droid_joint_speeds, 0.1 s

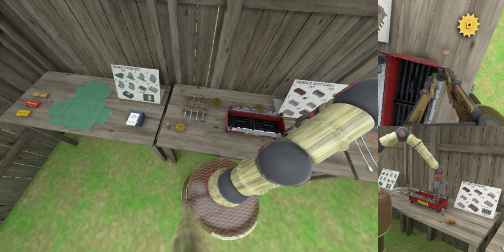R joints 68 21 32 85 0 42 -155, 259 -551 136, 0 0 -100, -100 5 0, 24. Torso joints 270. Base. Camera 37 173 923, 46 -8 -88, -18 -98 0

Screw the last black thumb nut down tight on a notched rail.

[-0.01, 0.00, 0.00, 0.00, -0.02, -0.01, 2.05, 1.00, 0.000, 0.000, 0.000, 0.00]
